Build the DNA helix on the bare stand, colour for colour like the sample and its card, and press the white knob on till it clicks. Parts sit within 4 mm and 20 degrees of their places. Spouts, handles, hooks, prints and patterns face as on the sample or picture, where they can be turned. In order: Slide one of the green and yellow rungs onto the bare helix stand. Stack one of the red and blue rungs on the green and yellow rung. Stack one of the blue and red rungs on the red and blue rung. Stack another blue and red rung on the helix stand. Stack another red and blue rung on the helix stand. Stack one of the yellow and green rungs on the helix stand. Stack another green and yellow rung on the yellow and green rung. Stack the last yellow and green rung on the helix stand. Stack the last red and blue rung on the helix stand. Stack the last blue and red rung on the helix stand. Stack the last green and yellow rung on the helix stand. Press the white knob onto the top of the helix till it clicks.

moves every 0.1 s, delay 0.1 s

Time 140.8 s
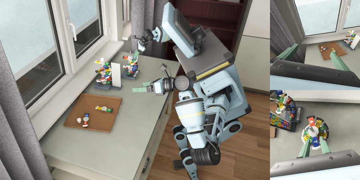C538 R501742677450587501501500600032e603701693 L504669476411533532543534584110e575707410

R508472486500491500500e501503499
R501476471500488500500e490498501
R493484456500485500500e479492503
R487491450500485500500e472487504
R486495450499486500500e469484503
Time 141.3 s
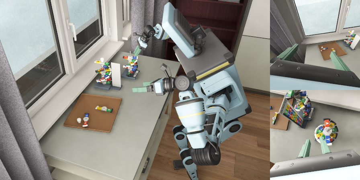C538 R502730662451587491481500598032e601701693 L504669476411533532543534584110e575707410

R487497454499488500500e471487502
R488497462500490500500
R491499472500492500500
R495500482499495500500
R498500492
